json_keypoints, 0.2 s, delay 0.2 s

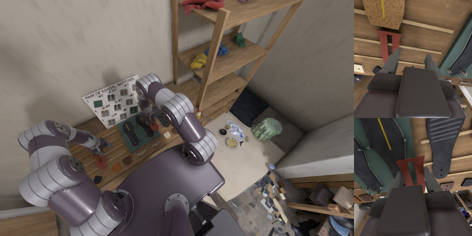R 476 -111 92, 0 0 -100, 0 -100 0, 56. L 465 257 75, 1 -1 -100, 1 -100 1, 68. Base. Camera -4 -20 905, 41 -29 -86, -56 -83 1
{"right": {"points": [476.2, -111.2, 212.2, 476.3, -73.3, 92.1, 476.3, -149.6, 92.3]}, "left": {"points": [463.8, 257.4, 195.4, 464.8, 212.6, 75.7, 464.3, 300.6, 75.1]}, "base": [0.0, 0.0, 0.000]}

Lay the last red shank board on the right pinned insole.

{"right": {"points": [476.7, -111.3, 212.3, 476.8, -78.4, 92.2, 476.7, -144.8, 92.4]}, "left": {"points": [462.7, 322.8, 197.9, 463.5, 279.2, 77.7, 463.0, 367.3, 78.0]}, "base": [-0.2, 0.1, 0.000]}
